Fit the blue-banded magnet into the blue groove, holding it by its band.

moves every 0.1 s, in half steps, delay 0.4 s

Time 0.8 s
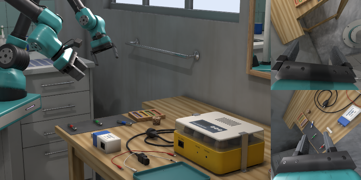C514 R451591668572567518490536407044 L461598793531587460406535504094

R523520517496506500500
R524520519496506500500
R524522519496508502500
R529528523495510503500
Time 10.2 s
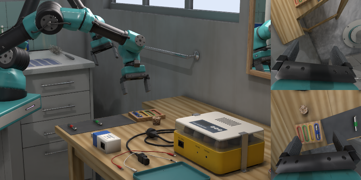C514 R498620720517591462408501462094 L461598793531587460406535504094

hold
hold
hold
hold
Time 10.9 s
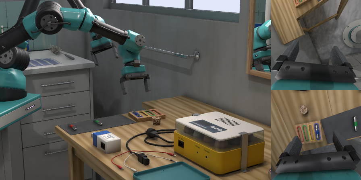C514 R498620720517591462408501462094 L461598793531587460406535504094

done
